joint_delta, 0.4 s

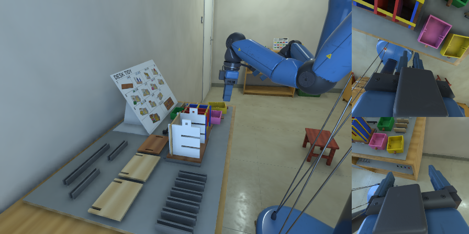R joints 79 -5 112 53 -107 -82, 304 -473 1000, 72 26 -64, 34 -94 0, 94. L joints -43 23 88 -4 -107 52, 452 -113 981, 9 1 -100, 17 -98 0, 18. Torso joints 785. Base. Camera 408 724 1267, 29 -86 -42, -95 -30 -4

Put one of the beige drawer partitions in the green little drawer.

R480490516488520538460 L507489517499494460500 B500500500
